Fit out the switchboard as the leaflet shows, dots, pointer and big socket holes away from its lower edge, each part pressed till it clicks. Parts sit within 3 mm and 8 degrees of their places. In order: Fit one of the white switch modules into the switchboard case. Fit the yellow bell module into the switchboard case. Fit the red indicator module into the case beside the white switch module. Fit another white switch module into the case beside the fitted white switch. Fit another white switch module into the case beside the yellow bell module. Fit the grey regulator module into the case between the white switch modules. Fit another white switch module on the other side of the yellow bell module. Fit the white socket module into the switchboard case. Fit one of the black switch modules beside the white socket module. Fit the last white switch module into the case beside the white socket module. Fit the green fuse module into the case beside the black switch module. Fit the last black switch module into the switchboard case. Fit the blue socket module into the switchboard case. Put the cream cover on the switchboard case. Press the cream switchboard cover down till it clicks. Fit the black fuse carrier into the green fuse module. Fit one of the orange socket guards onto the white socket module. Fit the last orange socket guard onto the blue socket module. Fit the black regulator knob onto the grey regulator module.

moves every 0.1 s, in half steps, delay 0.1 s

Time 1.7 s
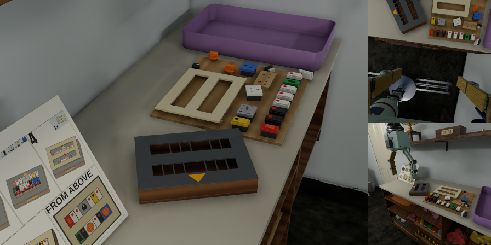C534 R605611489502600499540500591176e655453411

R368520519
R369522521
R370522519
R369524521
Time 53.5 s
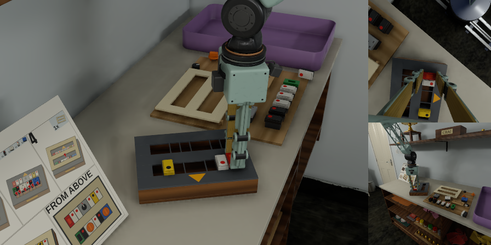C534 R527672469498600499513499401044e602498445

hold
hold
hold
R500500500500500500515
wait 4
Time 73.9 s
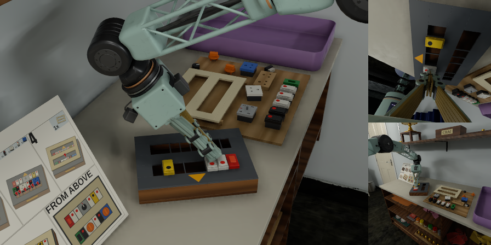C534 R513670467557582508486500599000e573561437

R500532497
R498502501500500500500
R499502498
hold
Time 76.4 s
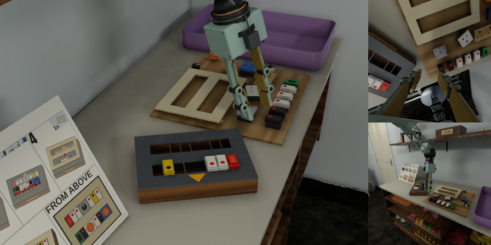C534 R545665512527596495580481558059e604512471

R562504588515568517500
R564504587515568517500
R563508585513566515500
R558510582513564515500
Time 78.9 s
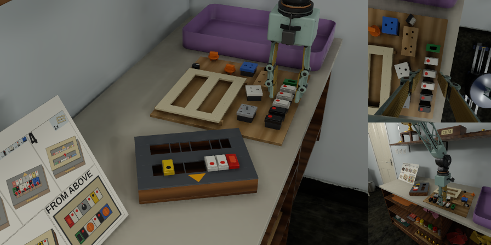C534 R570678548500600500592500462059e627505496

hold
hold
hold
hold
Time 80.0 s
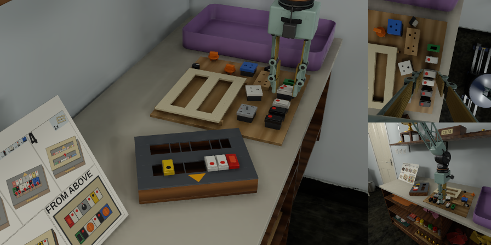C534 R569671547499600500593501464044e629500493

R432438421499448498500
R419456410499438498500
R416468406499434498500
R414480404498432501500
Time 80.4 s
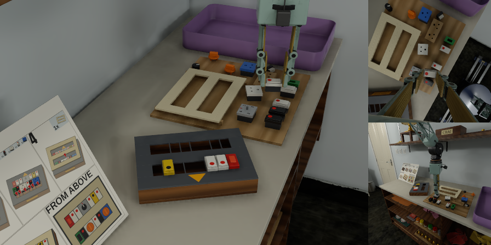C534 R556658532500600501600500498044e625493480

R414488404498432501500
R416494403497432502500
R416498406497432502500
R416502406497430502500
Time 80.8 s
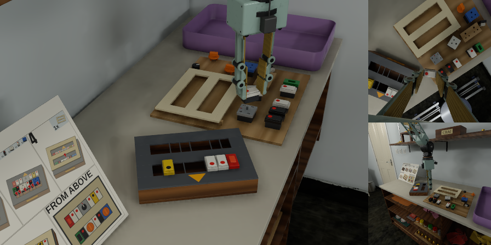C534 R538654512501600501589499546044e616493467

R416506406500430503500
R417508404500432503500
R417510404500432503500
R417514407497432502500
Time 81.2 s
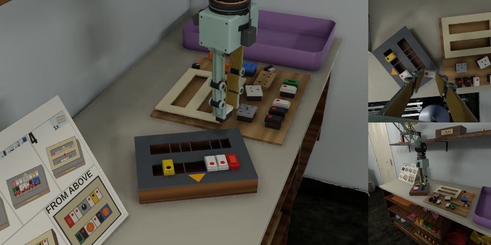C534 R521655492501600501555499583044e606498455

R417518407497432502500
R423520413498436504500
R433524423498442504500
R451524444498458504500
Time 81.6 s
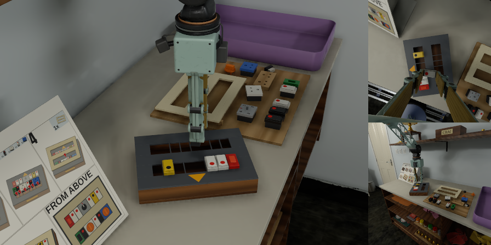C534 R504658473501600500509500600044e596507444

R466524463498474504500
R485520483498488504500
R495518496
R501510502
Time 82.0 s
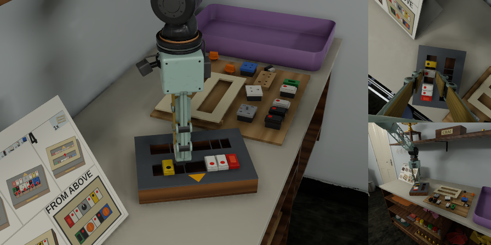C534 R496663464500600500487500599044e591513439

R501506502
hold
hold
R500500500
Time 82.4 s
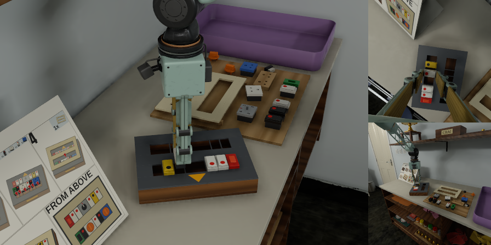C534 R497665464499600499487501599044e591513440

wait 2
R500502500
R498504501502500499500
R497506502
R497508500
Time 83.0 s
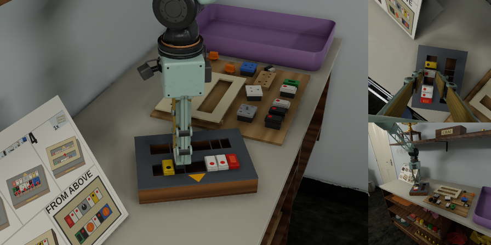C534 R496665464499600500487500599044e591514440

R500512500
R500512500501500502500
R500512500
R500510500
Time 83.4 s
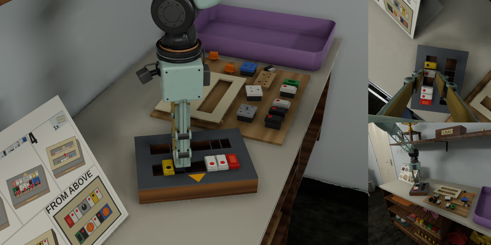C534 R496667465500600500487500599044e590515440

R500512500
R500512500
R500512500
R500512500
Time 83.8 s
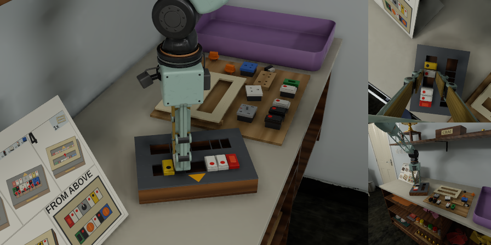C534 R496670465499600500487499599044e589516440

R500514500
R500516500
R500514500
R500514500
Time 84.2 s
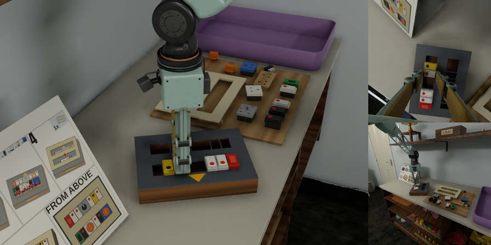C534 R496672465499600500487499599044e589518440

R500518500
R500522500
R500524500
R500522500
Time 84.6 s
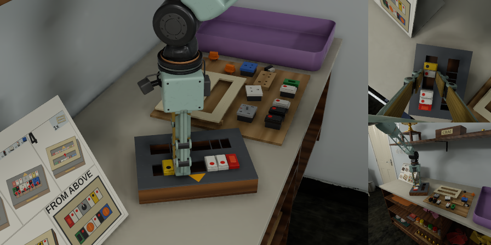C534 R496673465499600500487499599045e588518440

R500528500
R500532500
R500536500
R498502501
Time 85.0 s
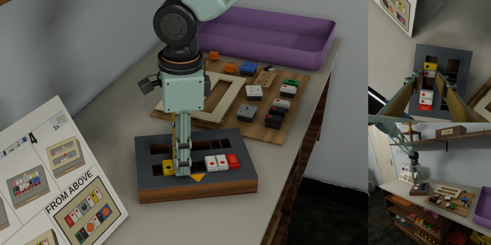C534 R496673465499600500487499599045e588519440

R500502500
hold
R500502500
hold
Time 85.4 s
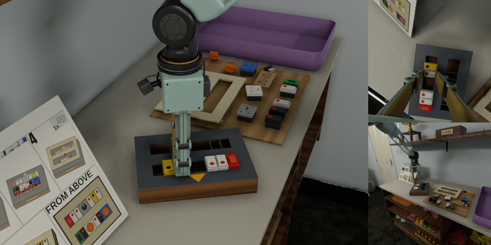C534 R496673465499600501487499599044e588519440

hold
R500502500500500500514
hold
hold
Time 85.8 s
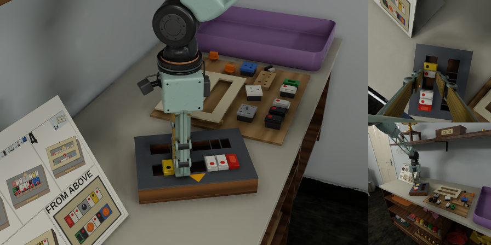C534 R496674465499600500487500599052e588519440

hold
hold
R501496502
R502492503
R504482505500502500500
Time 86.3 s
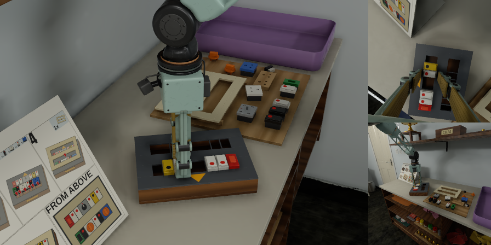C534 R496673465499600500487499599059e588519440

R508472511500508500500
R525466534500528500500
R540468558499548498500
R550478575497562500500
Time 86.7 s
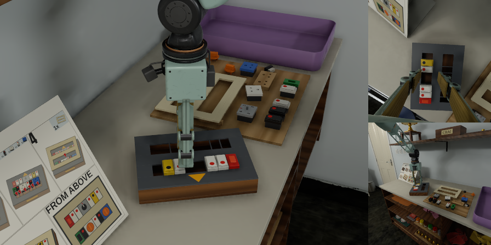C534 R500668469499600501500499600059e591514441

R554484580499568498500
R554490580499570498500
R553494578499570498500
R555498578500572497500
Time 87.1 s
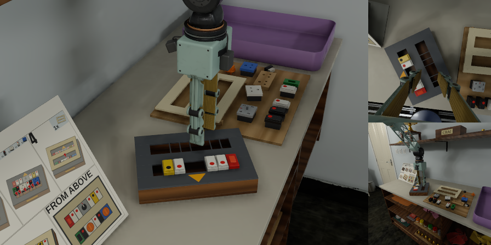C534 R510665486499600500547501588059e598508451

R554498577500572497500
R551502576502570499500
R553504578502570499500
R554506577500570497500
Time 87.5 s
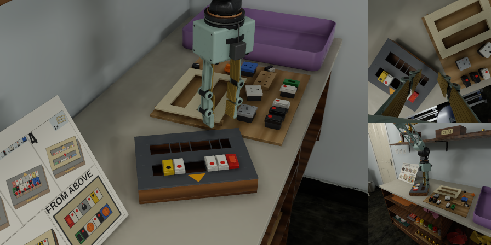C534 R521665502499600500585501553059e604505461

R551506576499570498500
R551508576502570499500
R553510575502570499500
R549514570502566499500
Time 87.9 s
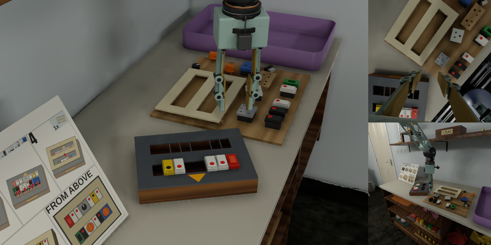C534 R532666518499600499600501504059e610505471

R543516565502560499500
R533516548502544499500
R521518532502530499500
R511518514502514499500
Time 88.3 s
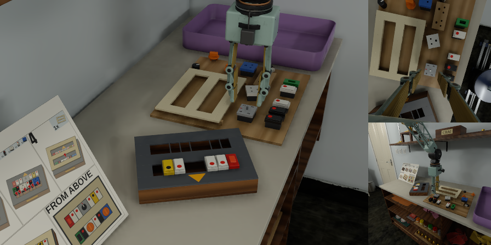C534 R540669529499600499594501466059e614506480

R504518505502504499500
R500512500
R499506498
hold
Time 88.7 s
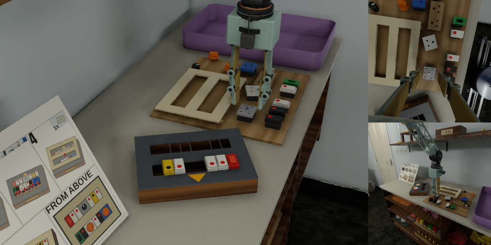C534 R541672531500600500592500462059e614508482

hold
hold
R500502500
R498510501
R498520501
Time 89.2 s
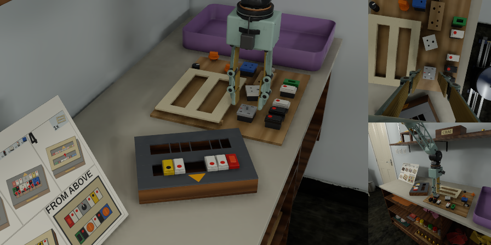C534 R541672531500600500593500462059e613508482

R497526500
R499526498
R500516500
hold
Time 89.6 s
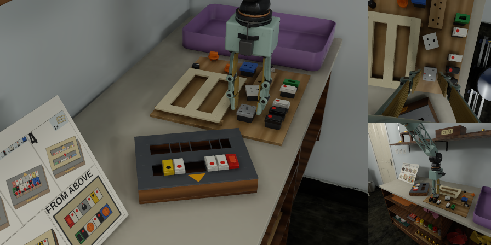C534 R541677531500600500593500462059e612511482

hold
hold
R500500500500500500477
hold
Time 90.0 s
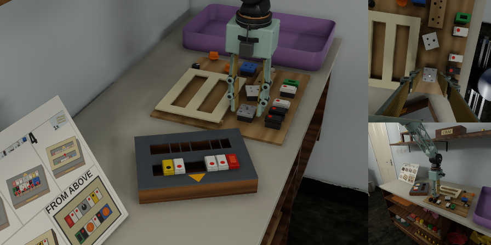C534 R541678531500600500593500462059e612512483

hold
hold
hold
hold
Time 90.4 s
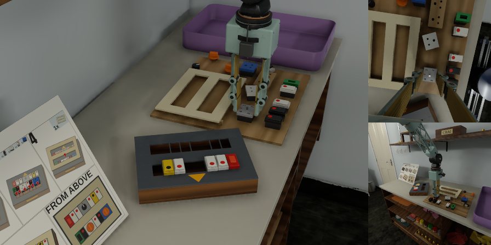C534 R541678531500600500593500462045e612512483

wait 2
R499484496500498500500
R494466489500494500500
R481450467500474500500
R468450444499454498500
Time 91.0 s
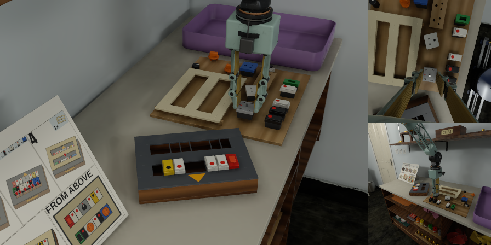C534 R540673529499600500594501466044e613509481

R459456428500438497500
R456466423500432497500
R455476422499430498500
R455480422497430500500
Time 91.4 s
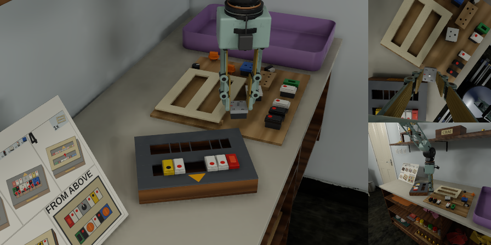C534 R532665514500600501599499510044e610504471

R456482423498430501500
R456486423498428501500
R459488424498428501500
R457490425497430500500
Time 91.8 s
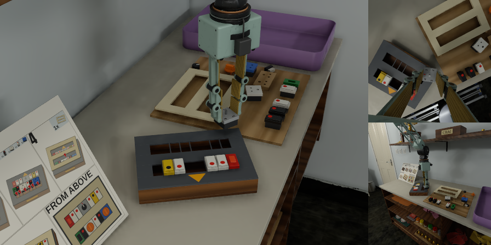C534 R523661498500600501581499558044e606502461

R457492425497430500500
R457494425497430500500
R457498422498428501500
R457498425498430501500
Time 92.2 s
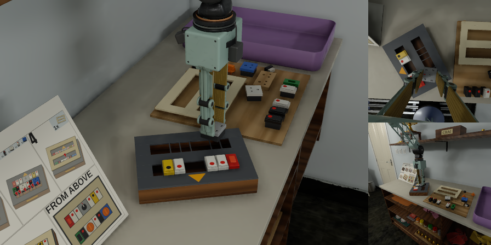C534 R514660483501600500542499591044e601503451

R459502428498434501500
R464504437498440501500
R473508453498454501500
R481514467498468501500
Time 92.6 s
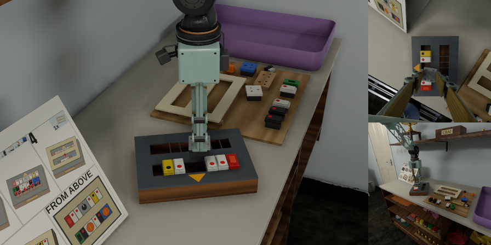C534 R506660469501600501496500600044e596505442

R491518484498484501500
R496516495
R500510500
R500506500
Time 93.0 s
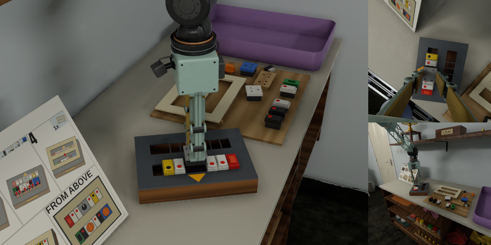C534 R504664466501600500486500599044e594508440

hold
hold
R500500500
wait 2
R500502500
R501506502500500503500
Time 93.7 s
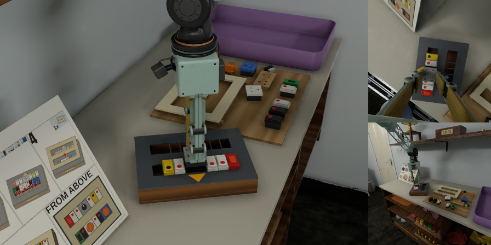C534 R504665466501600500486500599044e594508440

R501510502
R501510502
R500512500
R500512500
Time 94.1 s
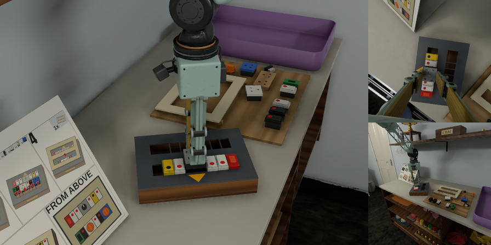C534 R504667466500600500486500599044e594509441

R500510500
R500510500
R500512500
R500512500
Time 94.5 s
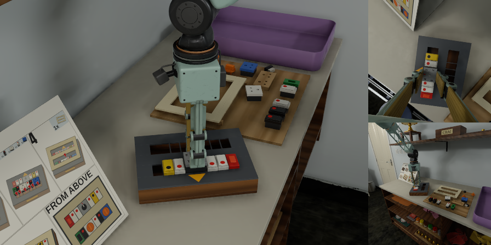C534 R504669466500600500486500599044e593510441

R500512500
R500510500
R500512500
R502510499
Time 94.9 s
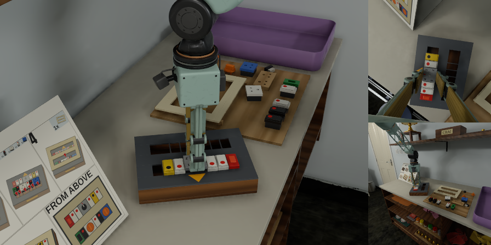C534 R504671466500600500486500599044e592512441

R500510500
R500510500
R500512500
R500516500
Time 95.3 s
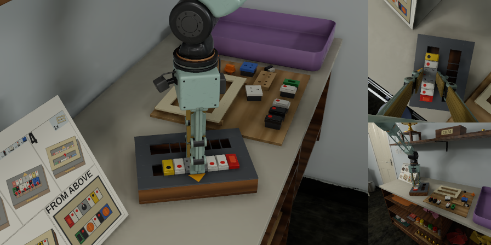C534 R504673466500600500486500599044e592513441

R500520500
R500524500
R500528500
R500532500
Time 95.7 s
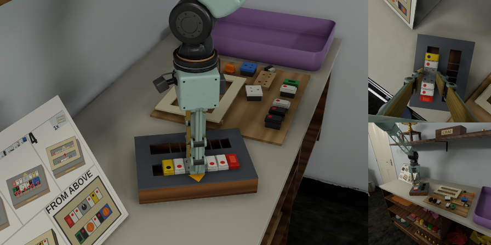C534 R504673466500600500486500599045e591513441

R500534500
R498502501
hold
R500502500
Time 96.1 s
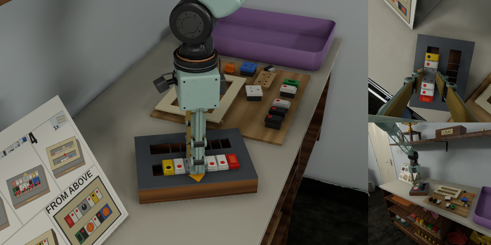C534 R504673466499600500487500599045e592513441

hold
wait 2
R500502500500500500514
hold
hold
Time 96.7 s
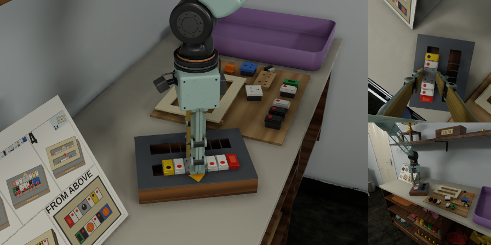C534 R504673466499600500487500599044e592513441

hold
hold
hold
hold
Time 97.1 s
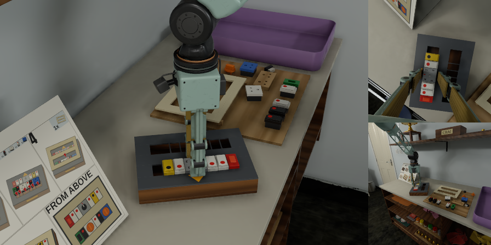C534 R504673466500600500487500599059e592513441

R501496502
R501490502
R502476503500502500500
R512462513500510500500
R533446538500526500500
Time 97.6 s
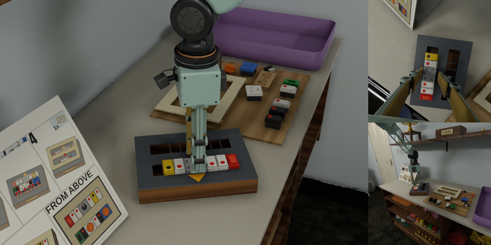C534 R504670466499600500488500599059e593511441

R552442564499544498500
R568454582499560498500
R574474590499568498500
R578488592499572498500
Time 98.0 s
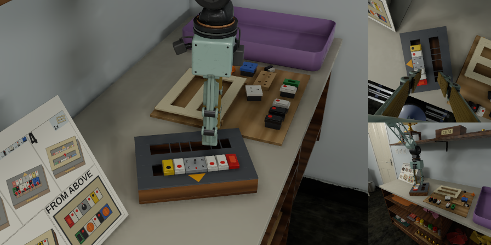C534 R516660480499600500522500598059e601501447

R576494590499572498500
R576500590499572496500
R574506590500572497500
R574508590500572497500
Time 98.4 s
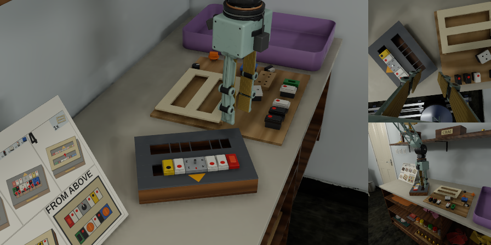C534 R532659498499600499568501573059e610495459

R575512589500572497500
R575516589500572497500
R574518590502572496500
R574520587502572496500
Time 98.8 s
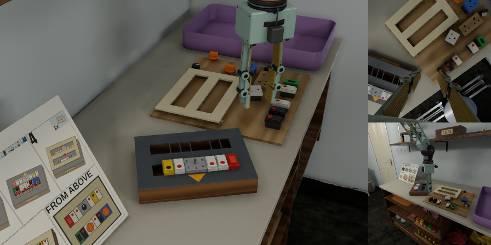C534 R547662517499600499596502529059e618494471

R573524585500570497500
R570526582502568499500
R560526575503560498500
R546526556503544498500
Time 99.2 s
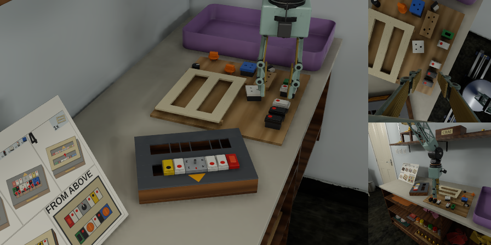C534 R562667535499600499598501479059e625496484

R528524534503528498500
R513522515
R502518503
R499510498502500499500
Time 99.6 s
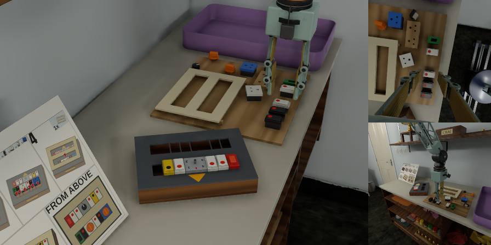C534 R567672541500600499592500462059e627499490

R499504498
hold
hold
hold
